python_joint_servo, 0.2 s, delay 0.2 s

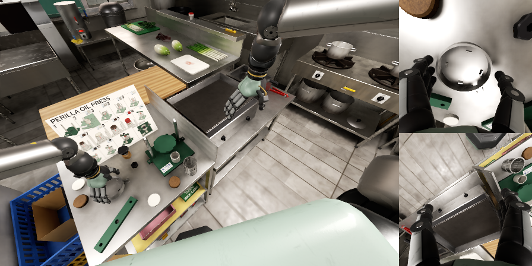R joints -42 138 42 107 -69 29 56, 514 -301 332, 0 0 -100, 0 100 0, 126, tips 0 -75 145, 23 74 147, 0 74 147, -23 74 147. L joints 88 54 -122 101 -58 -8 -64, 463 338 30, -1 1 -100, 94 -33 -1, 120, tips 0 69 145, 23 -68 147, 0 -68 147, -23 -68 147. Torso joints 856. Base. Camera 130 -18 727, 61 -15 -78, -24 -97 0
right.servo_j([-0.728, 2.405, 0.737, 1.871, -1.205, 0.502, 0.972])
right.gripper.move(0.126)
right.move_thumb(0.000, -0.075, 0.145)
right.move_index(0.023, 0.074, 0.147)
right.move_middle(0.000, 0.074, 0.147)
right.move_ring(-0.023, 0.074, 0.147)
left.servo_j([1.534, 0.945, -2.123, 1.767, -1.013, -0.132, -1.119])
left.gripper.move(0.120)
left.move_thumb(0.000, 0.069, 0.145)
left.move_index(0.023, -0.068, 0.147)
left.move_middle(0.000, -0.068, 0.147)
left.move_ring(-0.023, -0.068, 0.147)
torso.move(0.856)
base.move(0.000, 0.000, 0.000)

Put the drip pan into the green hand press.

left.servo_j([1.523, 0.942, -2.124, 1.761, -1.003, -0.138, -1.122])
left.gripper.move(0.102)
left.move_thumb(0.000, 0.059, 0.145)
left.move_index(0.023, -0.057, 0.147)
left.move_middle(0.000, -0.057, 0.147)
left.move_ring(-0.023, -0.057, 0.147)
